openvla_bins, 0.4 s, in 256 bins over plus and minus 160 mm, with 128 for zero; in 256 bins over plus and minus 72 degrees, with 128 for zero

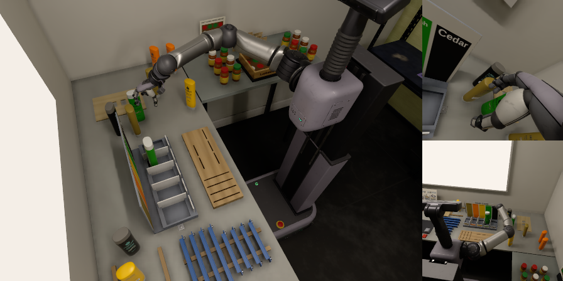R -260 -151 1049, -2 69 73, -99 -13 9, 58, tips 13 4 105, 20 75 106, 5 74 106, -8 34 55. Base. Camera 955, 1 -60 -80

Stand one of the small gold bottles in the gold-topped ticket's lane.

118 58 187 122 149 161 184 128 128 128 128 128 128 128 128 128 128 128 128 128 128 128
